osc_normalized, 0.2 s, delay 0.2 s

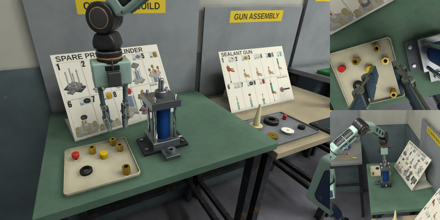R 529 347 107, 4 0 -100, -8 -100 -1, 33. Base. Camera -9 458 400, 80 -40 -44, -45 -89 -1

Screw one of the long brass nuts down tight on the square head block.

[-0.001, -0.001, -0.016, 0.000, 0.000, 0.000, 0.52, 0.000, 0.000, 0.000]
